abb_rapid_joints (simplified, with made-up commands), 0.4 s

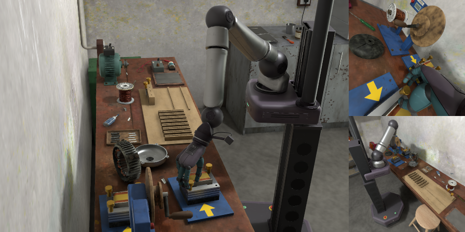R joints -31 52 28 104 58 -21 -68, 376 441 110, -1 1 -100, 67 74 0, 38, tips 15 20 125, 24 73 125, 6 73 125, -10 40 65, -22 40 59. Torso joints 736. Base. Camera 387 1650 994, 4 -89 -46, -100 -5 2
MoveAbsJ [-31.5,52.3,28.4,103.8,58.2,-21.4,-67.8], v10, fine, tool0;
g_MoveTo 38.5;
Set_thumb [15.3,19.8,124.5];
Set_index [23.9,73.1,125.1];
Set_middle [6.4,73.5,125.2];
Set_ring [-9.7,40.2,64.7];
Set_little [-21.5,39.6,58.6];
Set_torso [735.5];
Set_base [0.0,0.0,0.0];

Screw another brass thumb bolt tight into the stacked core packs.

MoveAbsJ [-31.3,47.8,27.3,105.7,61.7,-19.2,-69.7], v50, fine, tool0;
g_MoveTo 38.4;
Set_thumb [15.4,20.9,124.6];
Set_index [23.9,74.2,125.1];
Set_middle [6.4,74.5,125.2];
Set_ring [-9.7,40.3,65.7];
Set_little [-20.9,39.1,59.5];
Set_base [0.1,-0.1,0.0];
